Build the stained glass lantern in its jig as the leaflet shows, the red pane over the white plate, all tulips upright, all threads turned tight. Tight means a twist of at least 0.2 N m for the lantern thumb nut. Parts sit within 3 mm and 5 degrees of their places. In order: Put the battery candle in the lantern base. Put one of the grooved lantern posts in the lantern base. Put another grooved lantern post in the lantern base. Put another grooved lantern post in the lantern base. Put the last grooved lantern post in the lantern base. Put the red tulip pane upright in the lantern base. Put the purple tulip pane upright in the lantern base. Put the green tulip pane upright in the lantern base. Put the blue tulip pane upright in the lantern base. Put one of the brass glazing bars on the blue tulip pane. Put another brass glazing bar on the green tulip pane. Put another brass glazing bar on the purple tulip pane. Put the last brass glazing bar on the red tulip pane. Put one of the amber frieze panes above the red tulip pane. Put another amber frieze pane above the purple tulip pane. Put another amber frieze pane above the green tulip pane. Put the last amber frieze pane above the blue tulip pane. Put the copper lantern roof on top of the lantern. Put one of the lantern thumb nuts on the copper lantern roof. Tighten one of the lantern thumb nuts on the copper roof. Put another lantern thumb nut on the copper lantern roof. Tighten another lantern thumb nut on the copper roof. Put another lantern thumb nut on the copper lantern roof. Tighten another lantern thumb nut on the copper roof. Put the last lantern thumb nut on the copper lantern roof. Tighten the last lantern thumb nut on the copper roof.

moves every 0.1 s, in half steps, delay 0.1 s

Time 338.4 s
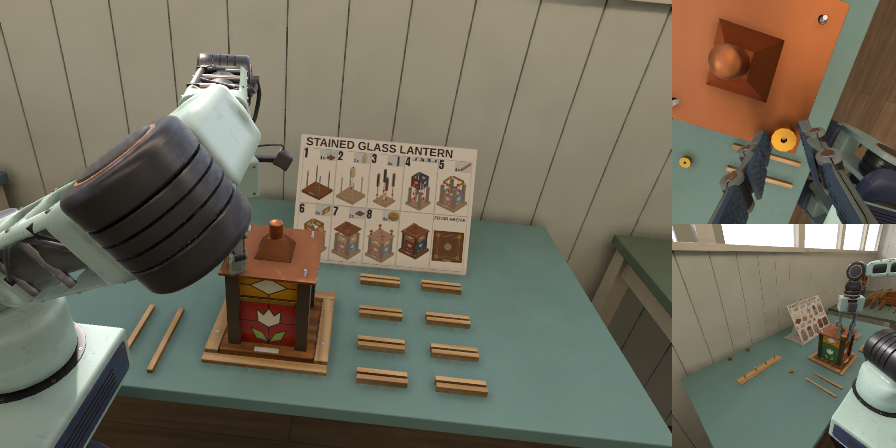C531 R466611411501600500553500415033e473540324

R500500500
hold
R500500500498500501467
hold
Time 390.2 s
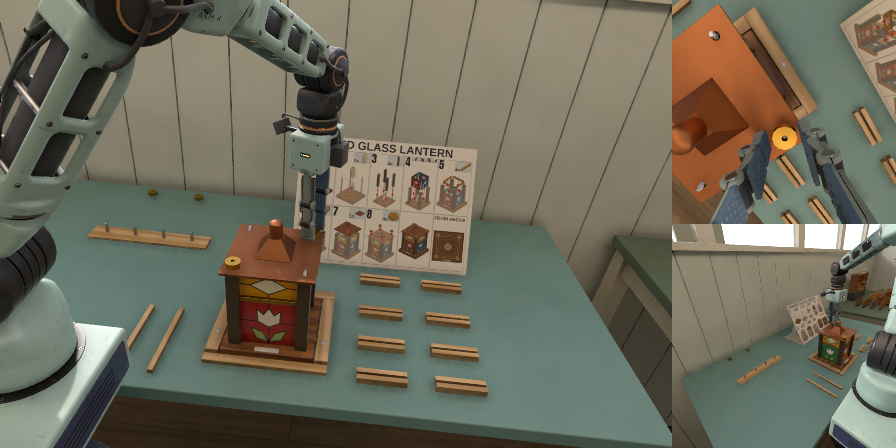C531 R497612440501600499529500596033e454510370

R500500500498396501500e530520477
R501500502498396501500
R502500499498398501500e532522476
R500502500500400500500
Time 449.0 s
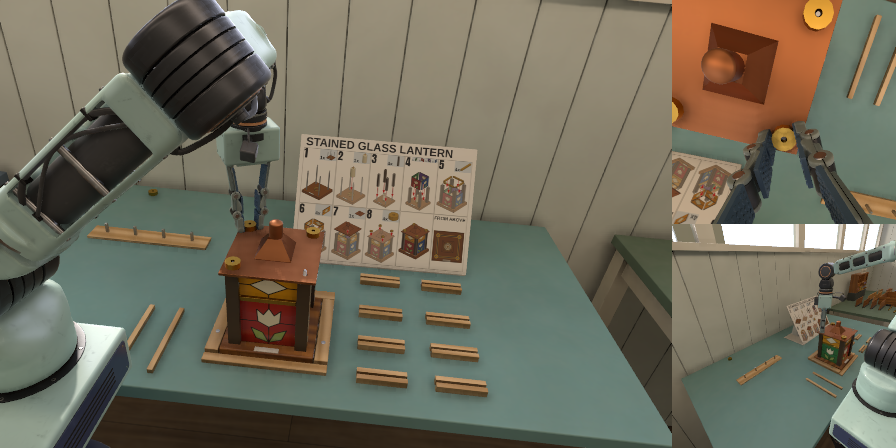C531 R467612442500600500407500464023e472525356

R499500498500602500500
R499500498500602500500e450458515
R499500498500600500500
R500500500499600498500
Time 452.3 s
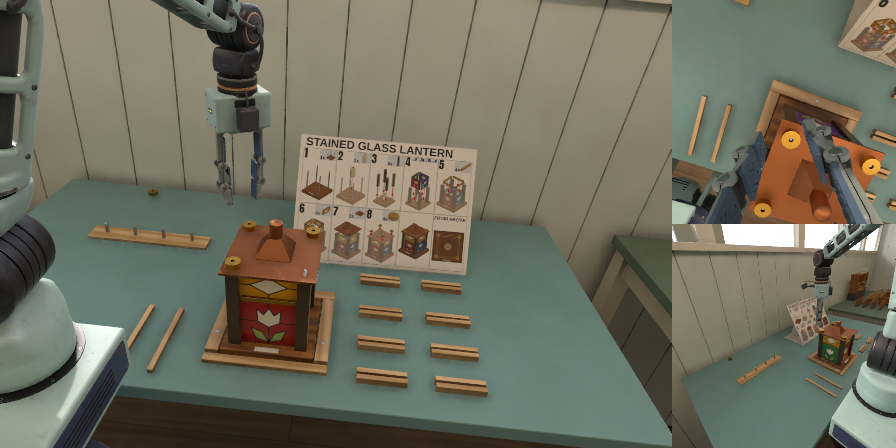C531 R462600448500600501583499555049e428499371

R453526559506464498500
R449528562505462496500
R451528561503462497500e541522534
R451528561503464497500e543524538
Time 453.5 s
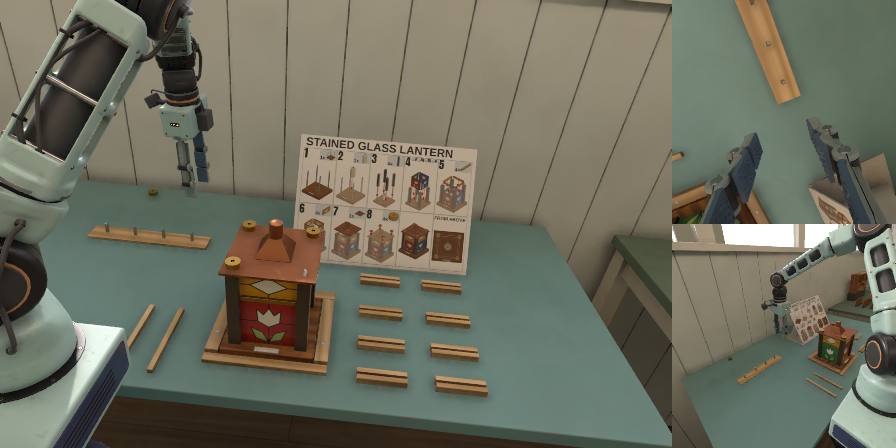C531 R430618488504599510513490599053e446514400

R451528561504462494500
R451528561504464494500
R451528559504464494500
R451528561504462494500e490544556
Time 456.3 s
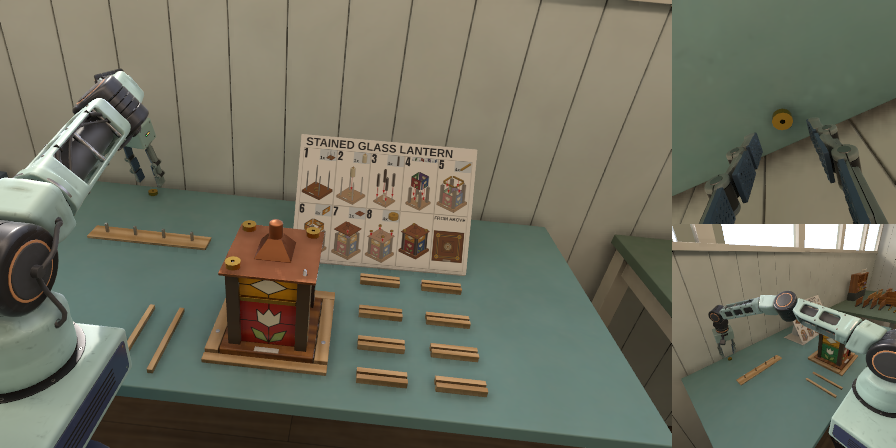C531 R380650550508596527404500527053e408569452

R500540500500490500500
R500532500
R500520500
R500508500
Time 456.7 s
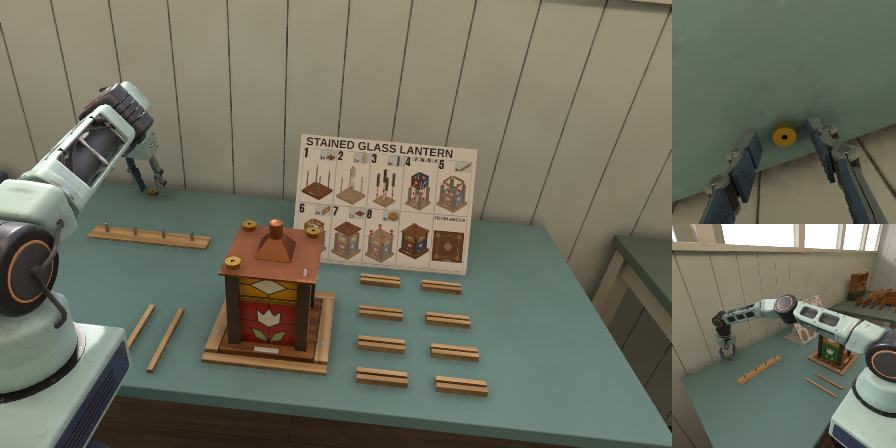C531 R380658550506596527402500521053e409572452

R500504500
hold
R500500500500500500460
R500500500500500500460
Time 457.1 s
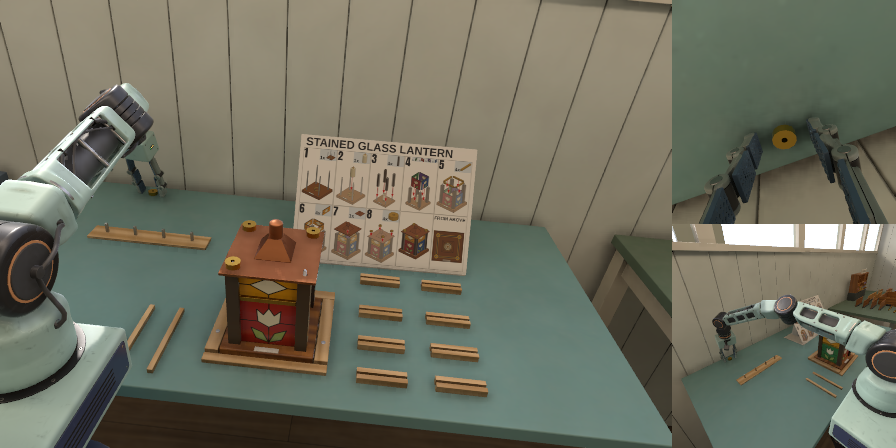C531 R380658550506596527402500521053e409573452

R500500500500500500460
R500500500500500500460
R500500500500500500468
hold
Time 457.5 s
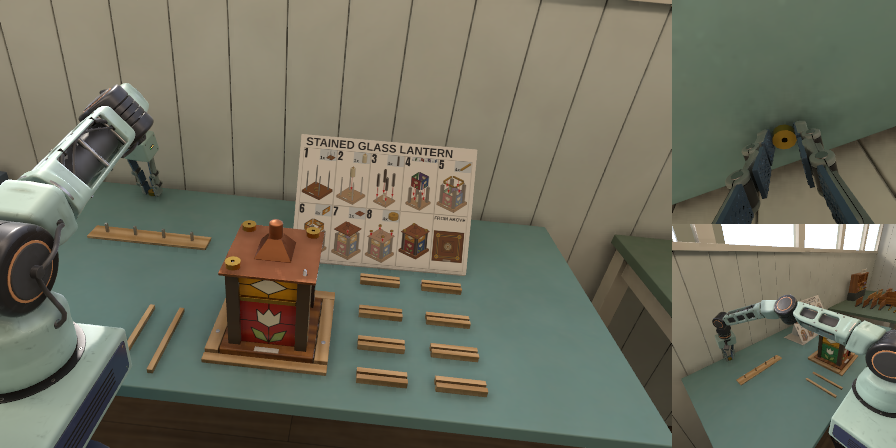C531 R380658550506596527402500521025e409573452

hold
hold
R500492500
R503482497500498500500e513494500
R510470486498496501500
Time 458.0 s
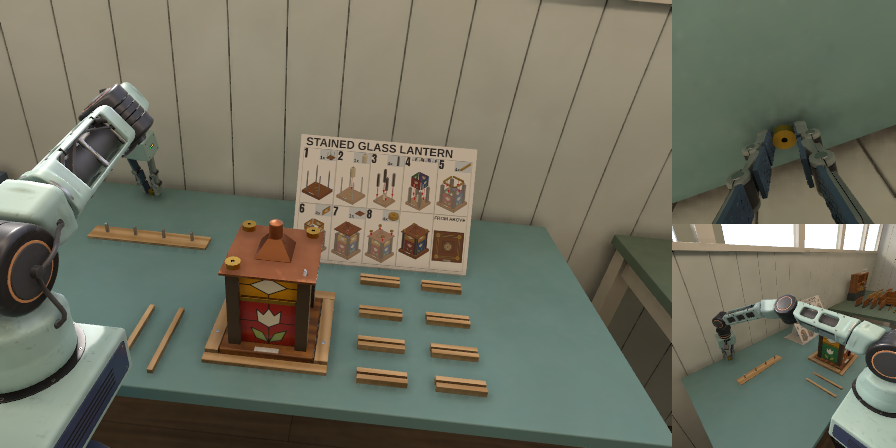C531 R380657550506596527402500520025e409573452

R521460476498492501500
R532454459498488501500
R544452445496484499500
R555454432494480500500
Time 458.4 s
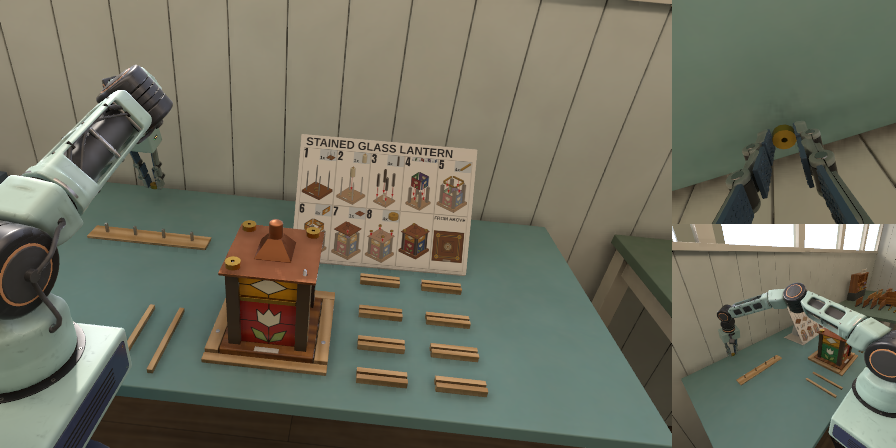C531 R385648543504596527401501513025e420563449

R559458427494478500500
R564460421494478500500e587444445
R562460422494478500500e581452440
R564458421494476500500e575454436
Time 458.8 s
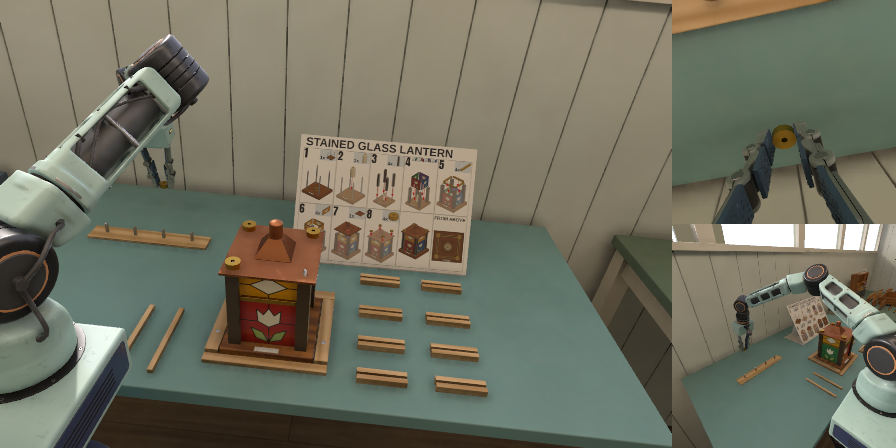C531 R398639527500597525400501497025e438549438

R564458421494476500500e570458432
R564460421496476499500e564462427
R562460423496476499500e561468424
R561460424496476499500e556474424
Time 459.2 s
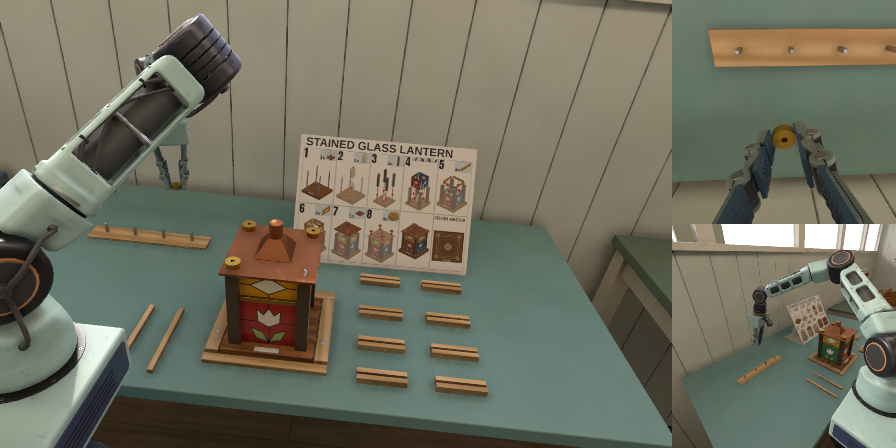C531 R412630510496597523402501479025e454538422

R562458423496476499500
R562458423496476501500
R562460423496476501500
R564460423496476501500e546494412
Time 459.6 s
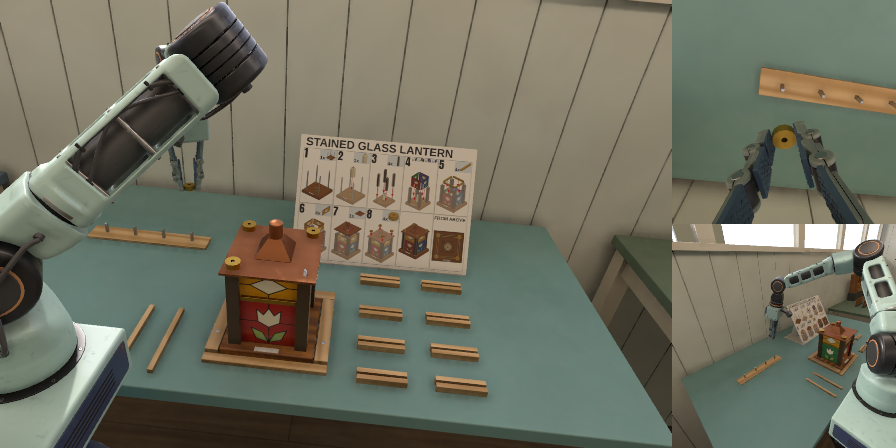C531 R426621493493598521408501461025e466532404

R562460423496476501500e543502415
R564458423496476501500e537504411
R562458422496476501500e531506413
R562458422496476501500e528510414
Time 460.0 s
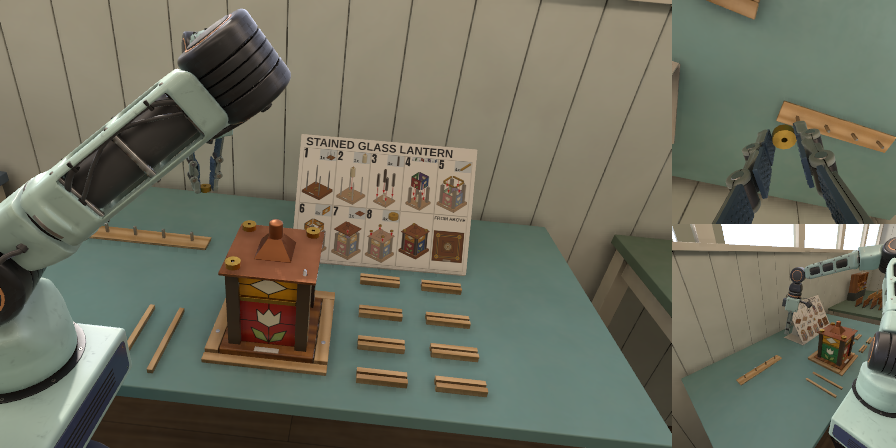C531 R440612476489598518416500446025e475531384

R561458426499476503500
R562458423499476503500
R564458423499476503500
R562460423499476503500e515526427
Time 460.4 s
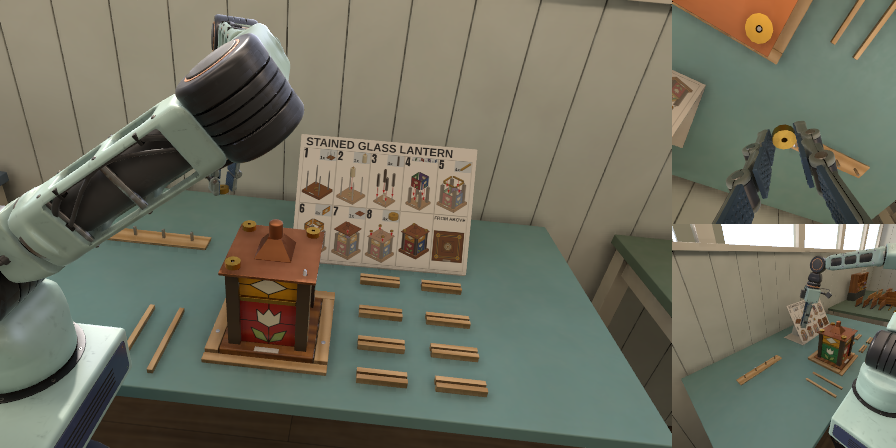C531 R453603459485598516427500432025e480533364

R563460425499476503500e513530434
R562460423499476503500
R564462423499476503500
R564470423501476502500
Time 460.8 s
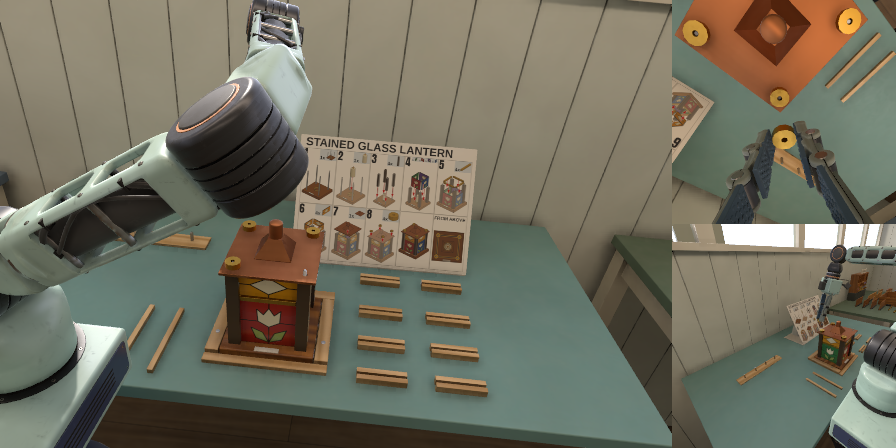C531 R467594442481597513441499420025e482539348

R566478420501476504500
R564494421501476504500e508542451
R563512425501476502500e506542456
R561534430501478502500e493522454
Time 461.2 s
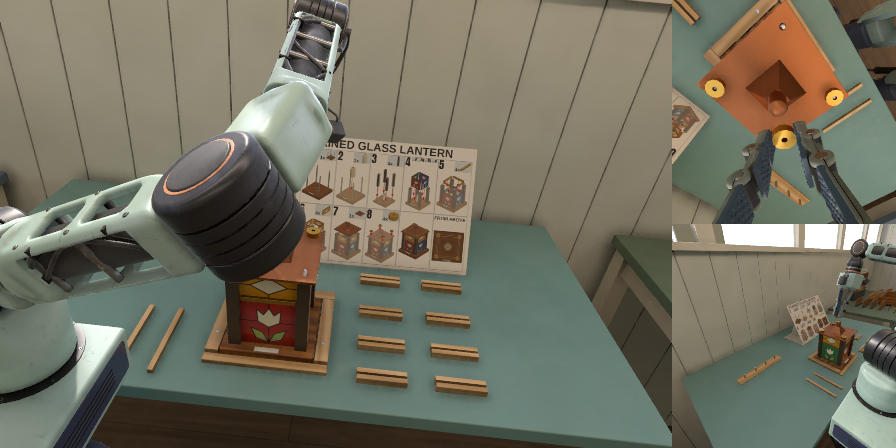C531 R481591425477597511456500410025e482546335

R551550440501482502500e492520458
R539556453501486502500
R529556467501490502500
R518542479500492500500
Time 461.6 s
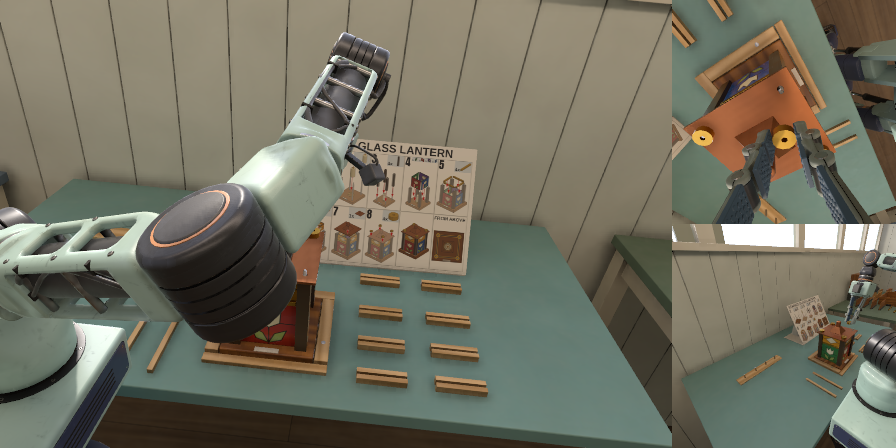C531 R491602413473596509468500405025e482553326

R509526489
R504512494
hold
hold
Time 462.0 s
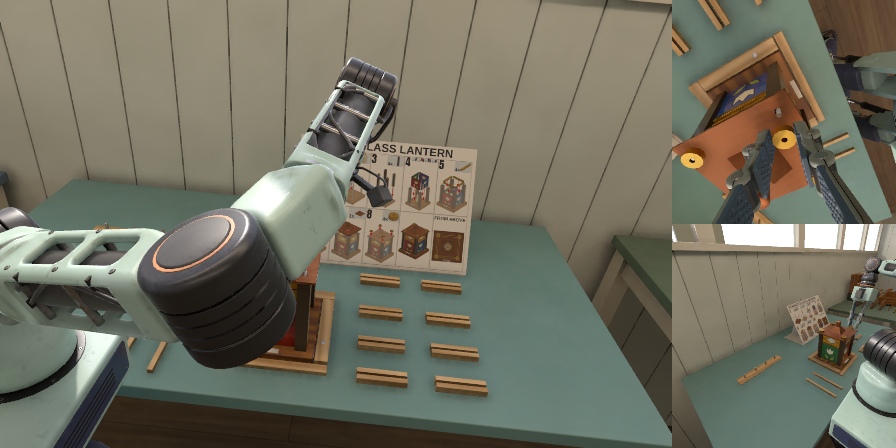C531 R493607410473596508470500405025e482556324

hold
R502500499
R508502497
R513502495
R518502496
R516504497
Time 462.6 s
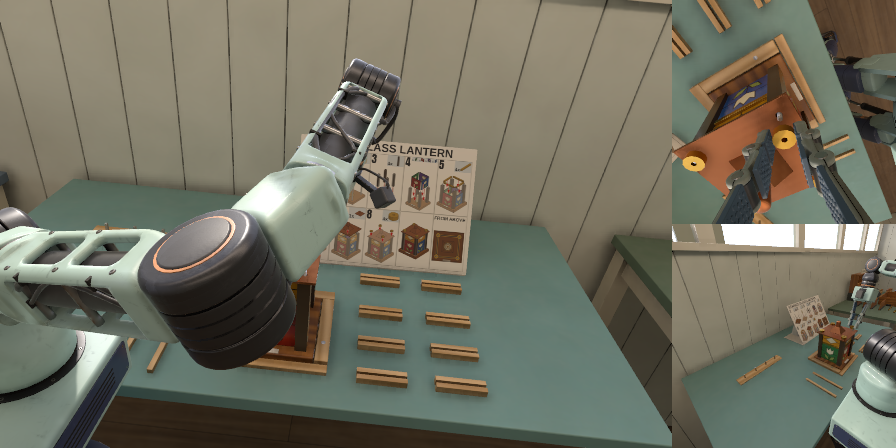C531 R494607410473596508470500405025e482557324

R509506497
R506508498
R502508499
R500510500
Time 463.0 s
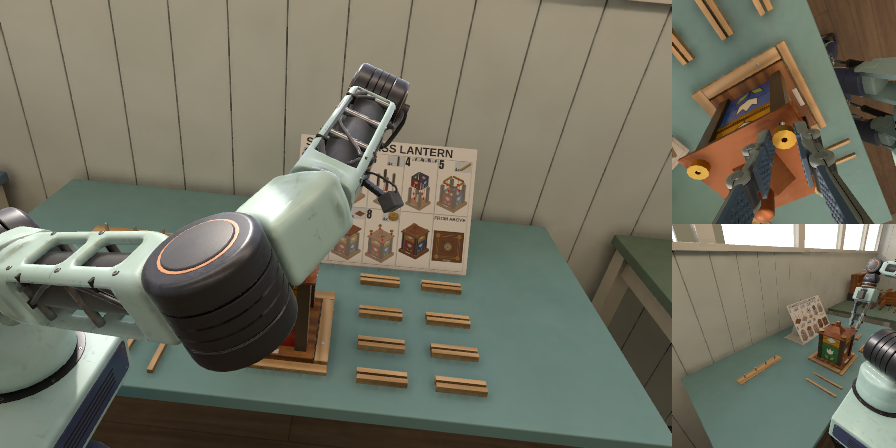C531 R497609409473596508470500405025e483557324

R500510500
R500508500
hold
R498504501
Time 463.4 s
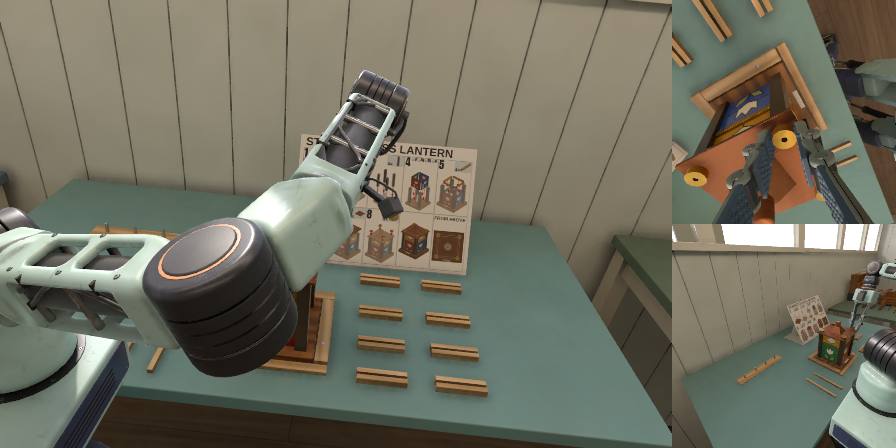C531 R497610409473596508470500405025e483558323

hold
hold
R498504501500500500511
hold
hold
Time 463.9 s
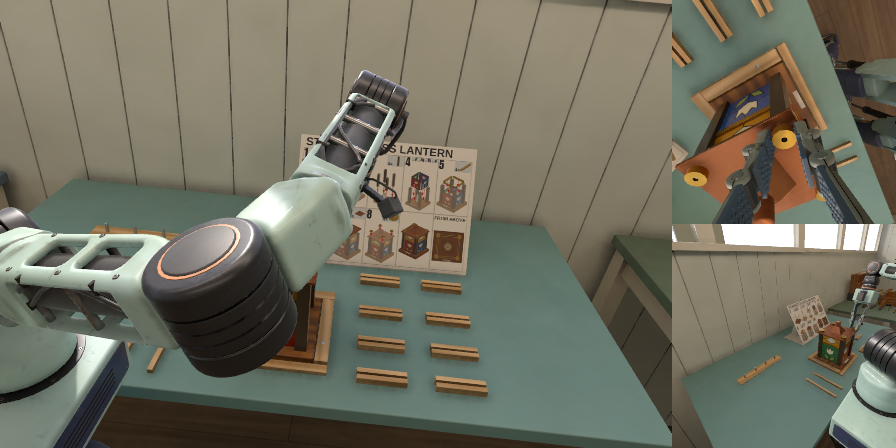C531 R497611409474596508470500405027e483558323

hold
R500500500499500496500
R500500500496500489500
R498500501495500480500e491482499
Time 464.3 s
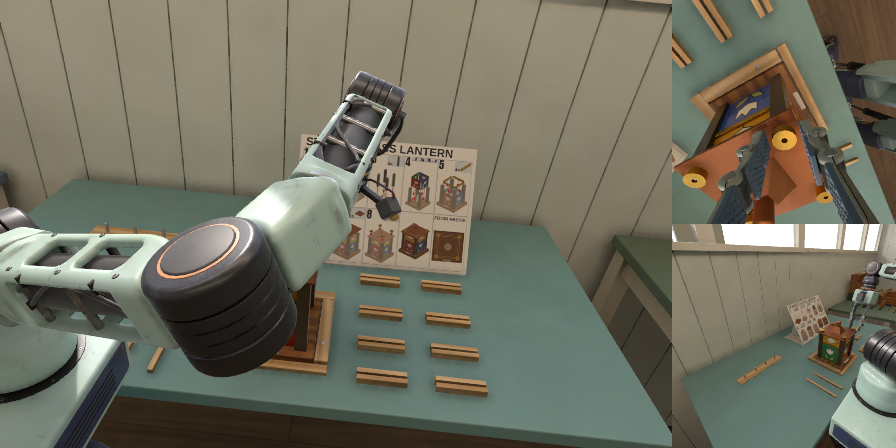C531 R497611409476597507470500405036e483558323

R494500502492500471500
R494500502491500469500
R496500499492500477500
R499500498495500487500
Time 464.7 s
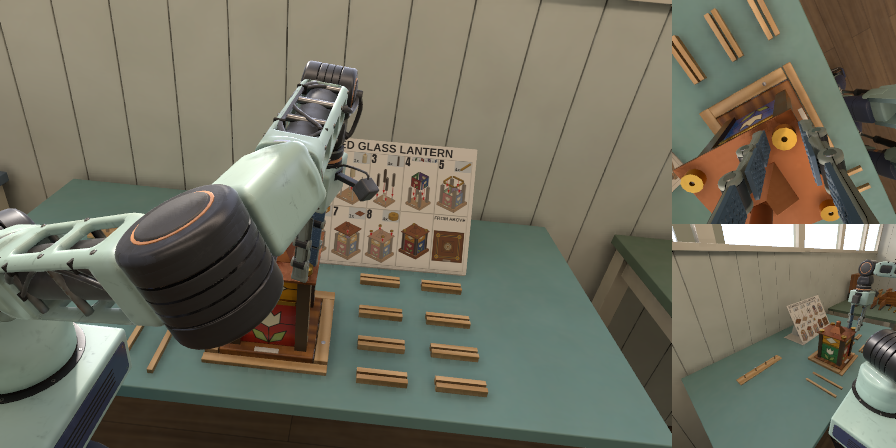C531 R495611410496600502470500405036e480551323

R500500500498500494500
hold
hold
R500500500500500500464
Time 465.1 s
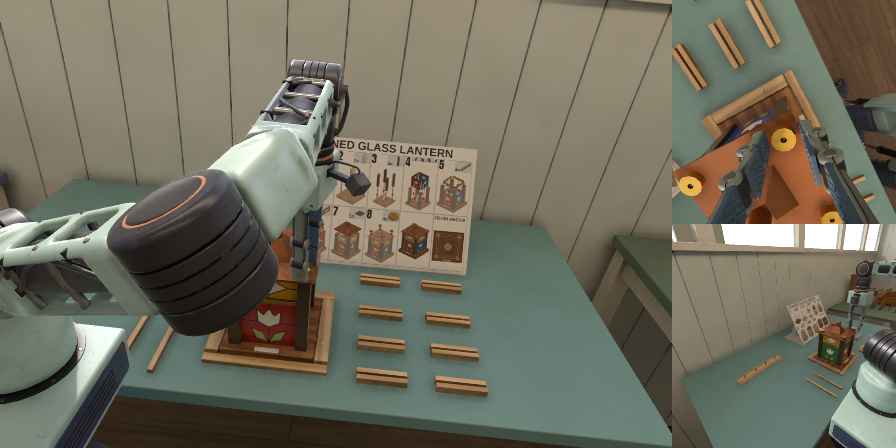C531 R495611410500600500470500405036e479549324

hold
hold
hold
hold
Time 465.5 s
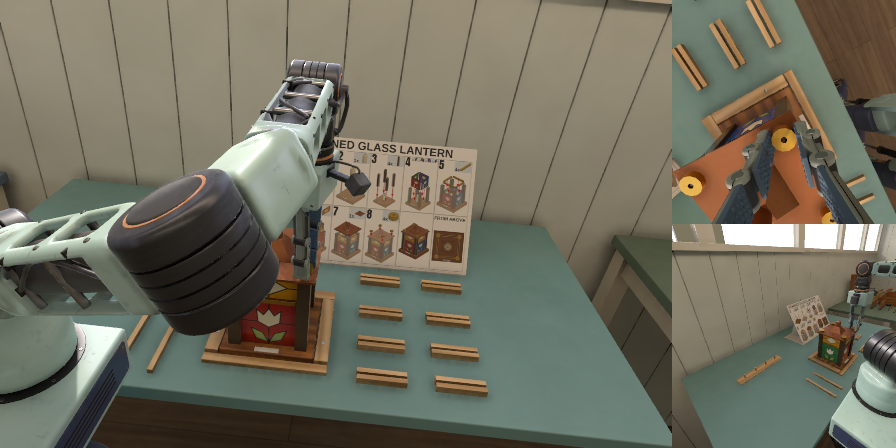C531 R495611410500600500470500405025e479549324

hold
R500500500500522500500e498494501
R500500500500564500500
R500500500500592500500e479462501
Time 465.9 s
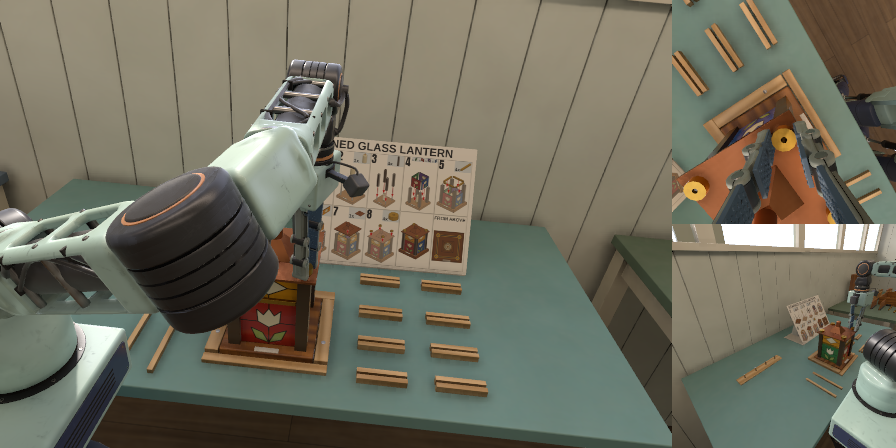C531 R495611410500600500457500410025e478548324

R500500500500598500500
R500500500500600500500
R500500500500600500500e471454508
R500500500500598500500
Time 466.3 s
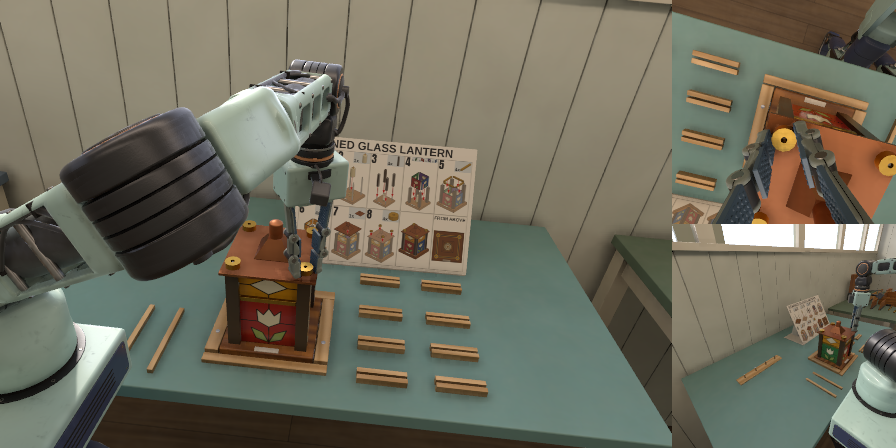C531 R495611410500600500407500463025e473538325

R500500500500600500500e469454515
R500500500500600500500
R500500500500600500500e467452520
R500500500500600500500
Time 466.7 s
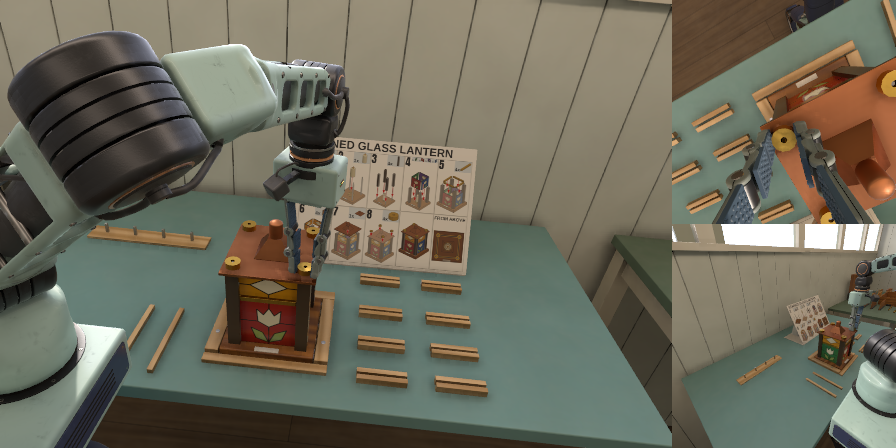C531 R495611410500600500407500537025e466528328

R500500500500600500500e463454528
R500500500498600501500
R500500500500600500500e463458534
R500500500499598498500
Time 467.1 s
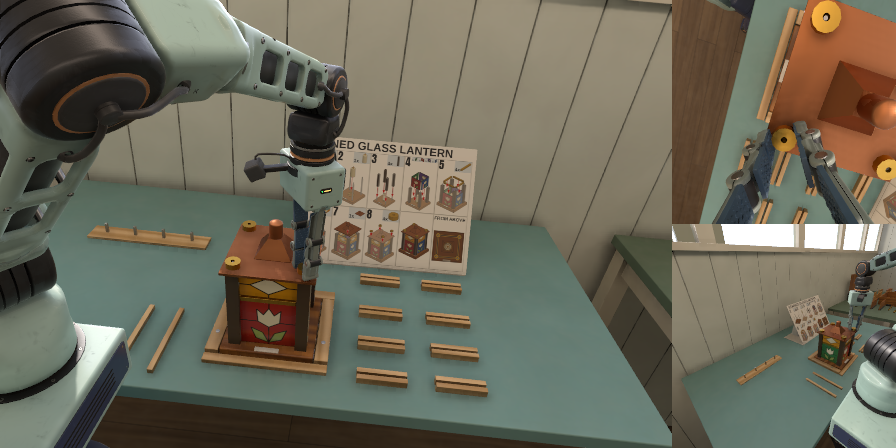C531 R495611410499600500459500591024e458518334

R500500500499600498500e461462539
R502500499499600498500
R502500499500600500500e462468543
R502500499500598500500
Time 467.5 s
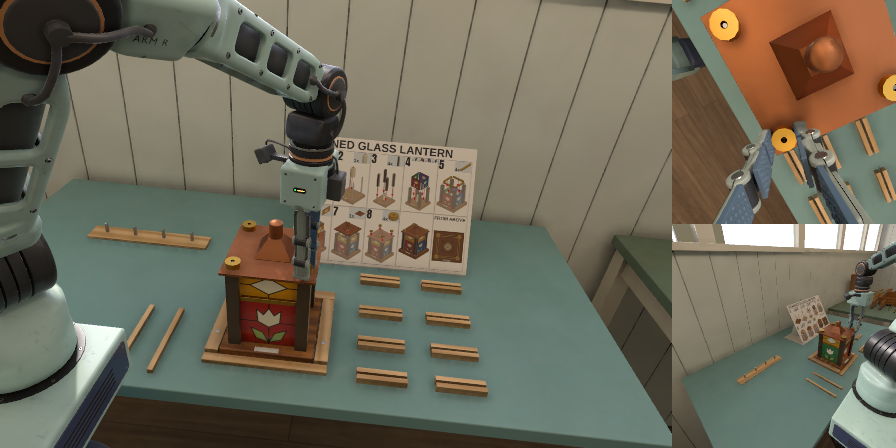C531 R495611410500600500534500594024e449510342

R500500500499598498500e467476539
R500500500497600499500
R500500500500600500500
R500498500500576500500e479488524
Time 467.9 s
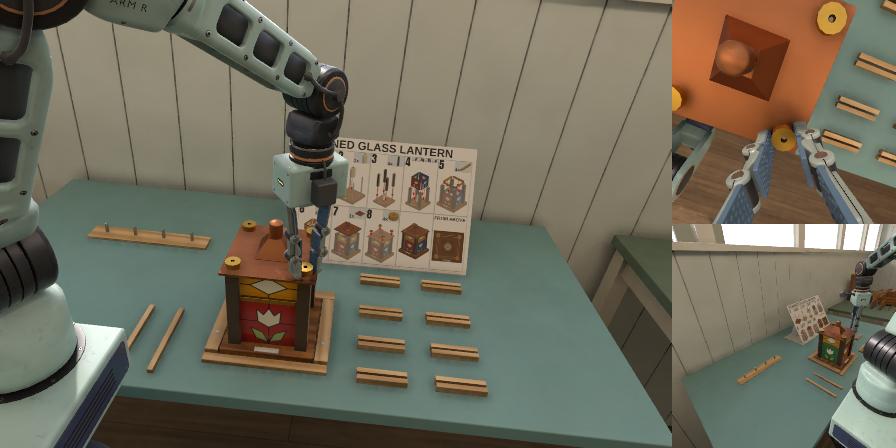C531 R495612410499600500589501545024e442504351

R500498500500534500500
R500498500500508500500
hold
hold
hold
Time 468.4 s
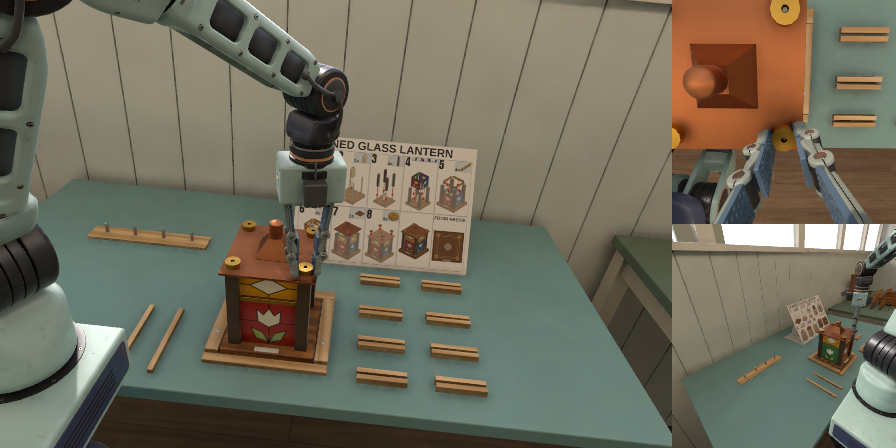C531 R495612410499600500598501521023e440503354

hold
hold
R500496500
hold
hold
R500496500500500500510
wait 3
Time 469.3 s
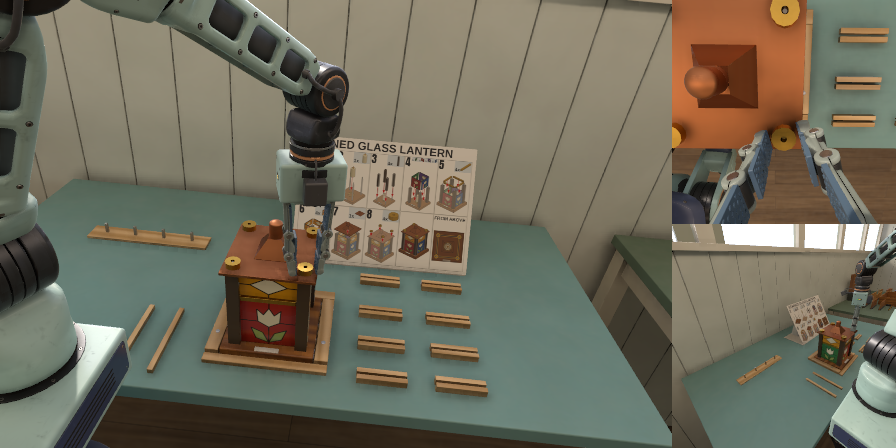C531 R495611410500600500598500521033e439503354

R500502500500476500500
R500502500500436500500e516508478
R499500498500408500500
R499500498500398500500e529520462
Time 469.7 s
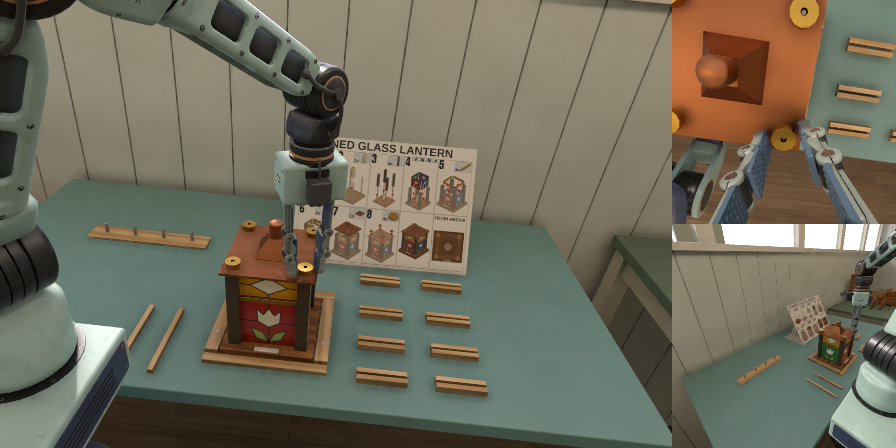C531 R495611410500600500591500542033e441503352

R500500500500396500500
R500502500500398500500e538530457
R501500502500398500500
R500500500498398501500e543536458
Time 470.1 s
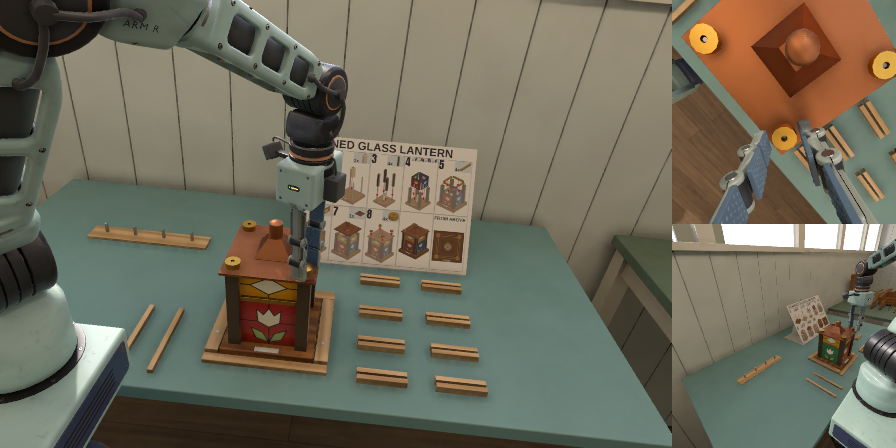C531 R495611410500600500534500594033e448508343

R500500500498398501500
R500502500500398500500e544544462
R500500500500398500500
R500500500500396500500e542548469
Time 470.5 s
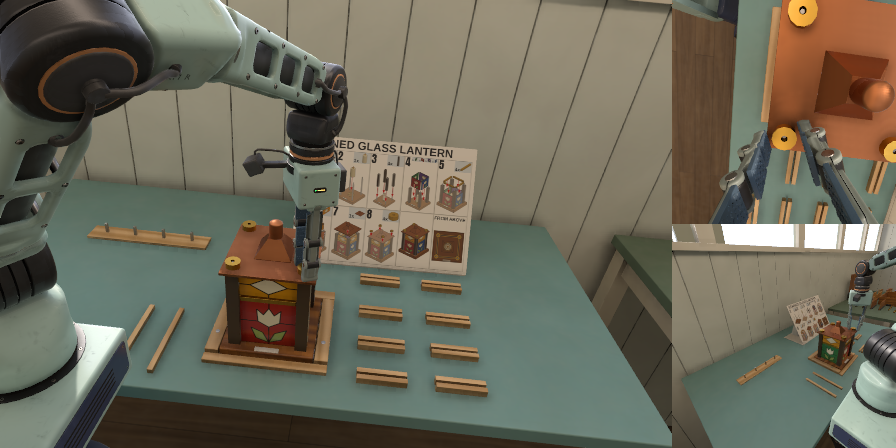C531 R495611410500600500458500591033e457517334

R500500500500398500500
R500502500498400501500e539550478
R498502501498396501500
R501500502500396500500
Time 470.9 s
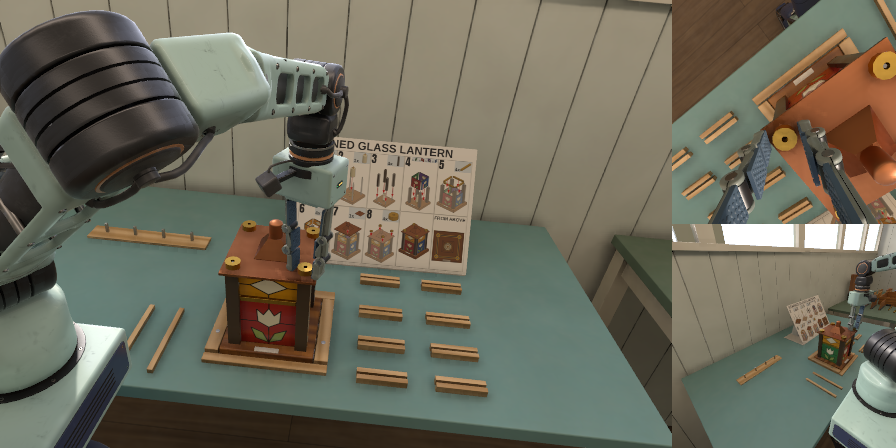C531 R495611409500600500406500535033e465527328

R500500500500398500500e535550486
R499500498498398501500
R500502500498398501500e532550493
R499500503500398500500
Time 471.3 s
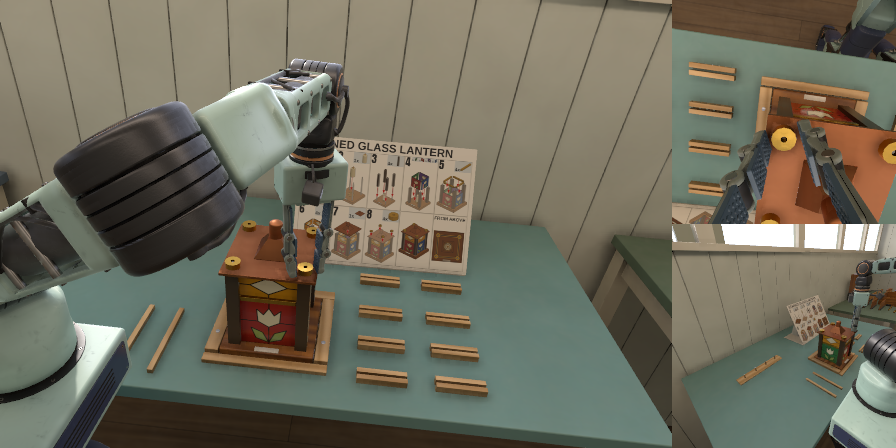C531 R495611409500600500410500457033e473538324

R500500500500400500500
R500500500500398500500e525546500
R499500503500398500500
R500502500500398500500e524548502
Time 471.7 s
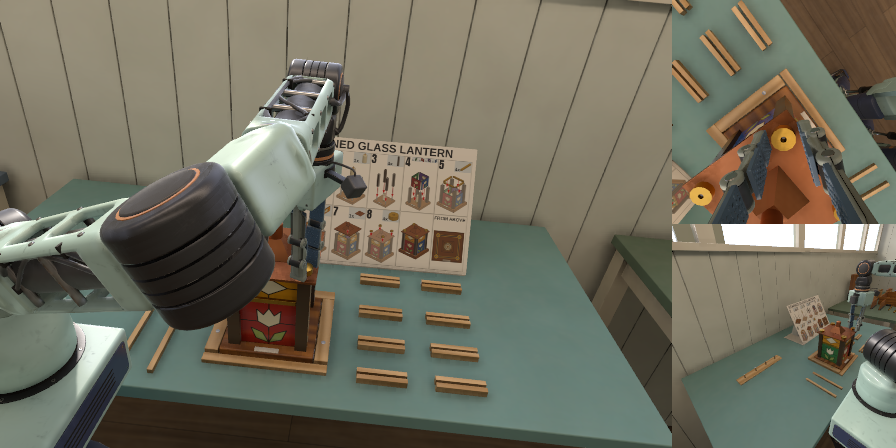C531 R495611410500600500466500406033e479549323

R500500500500398500500e516530503
R500500500500398500500e505508502
R500500500499396498500e501500502
R500500500500396500500e501500502
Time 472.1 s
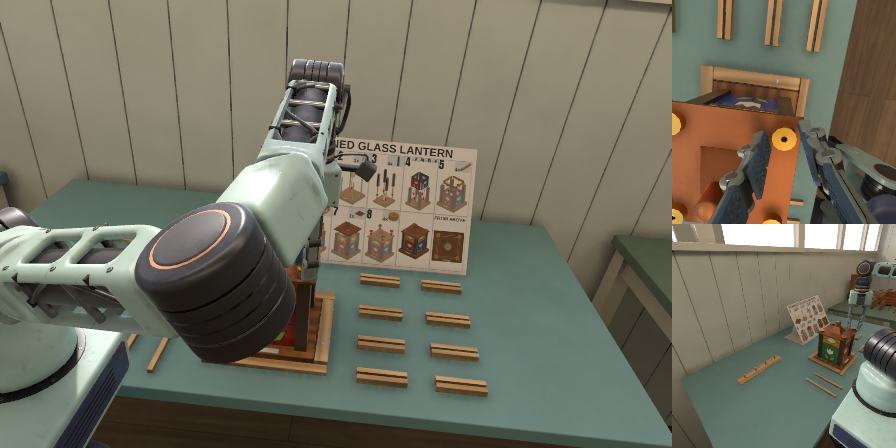C531 R495611410500600501542501409033e482555324

R500500500500420500500
R500500500500462500500
R500500500
R500500500500500500500
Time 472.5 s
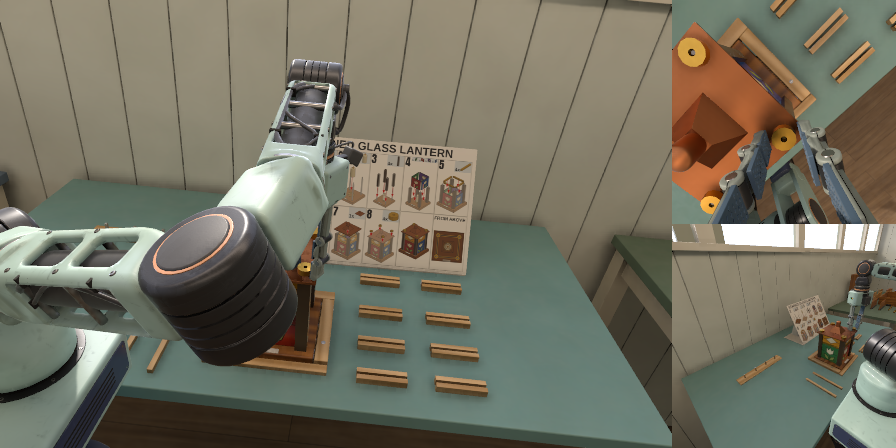C531 R495611410500600500584500446033e482556324

hold
R500500500500500500467
hold
hold
hold
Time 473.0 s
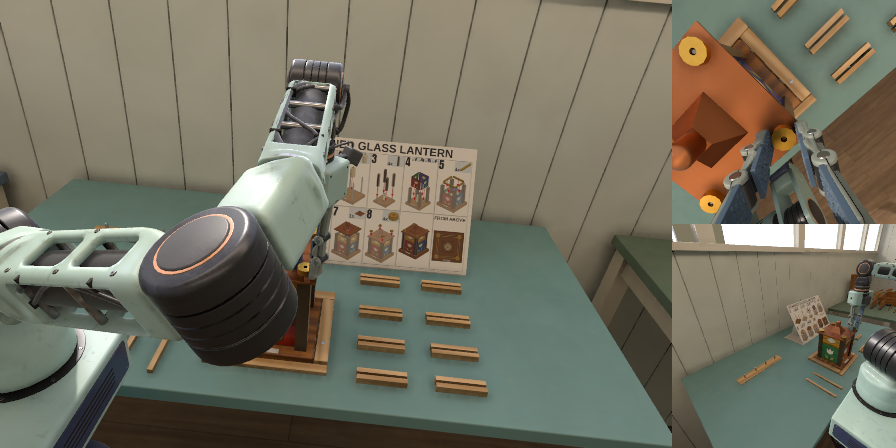C531 R495611410500600500584500446024e482556324

hold
hold
R500500500500526500500
R500500500500570500500
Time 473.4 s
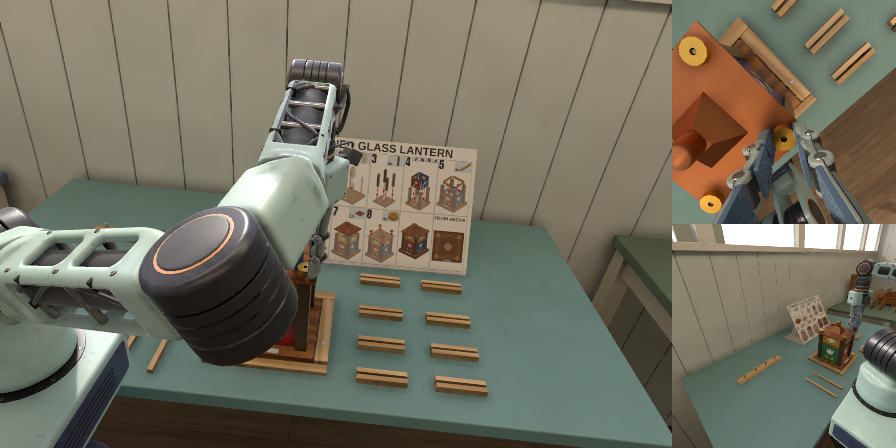C531 R495611410500600500583500444023e482556324

R500500500500598500500
R500500500500608500500e477454500
R500500500500608500500
R500502500500608500500e474454505
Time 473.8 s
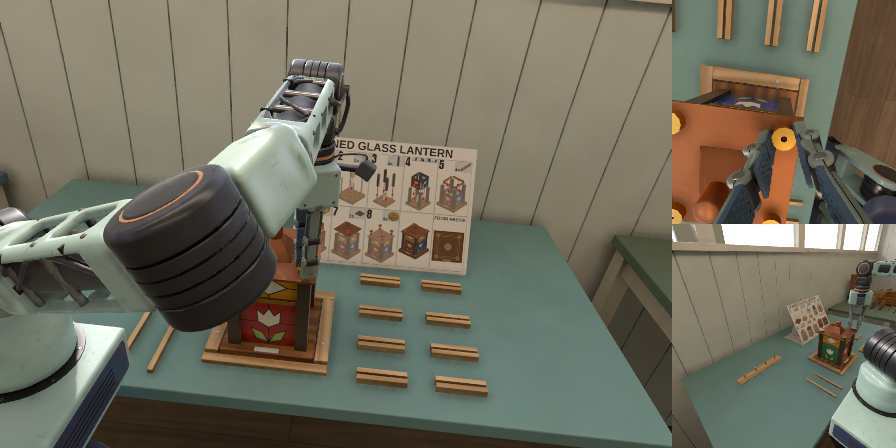C531 R495611410500600500524500403023e478548324

R500502500500610500500
R500502500500608500500
R500502500500608500500e470450512
R500502500500610500500
